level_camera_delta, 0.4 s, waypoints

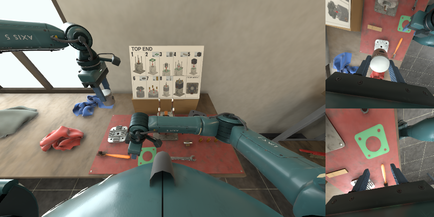R -126 499 216, -23 97 0, -6 -2 -100, 59. L -243 288 363, 1 100 1, 0 1 -100, 49. Base. Head 0 46. Camera 591, 0 72 70, 100 0 0

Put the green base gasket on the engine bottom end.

R569517505502486543551 L500499500500500500489 B500500500
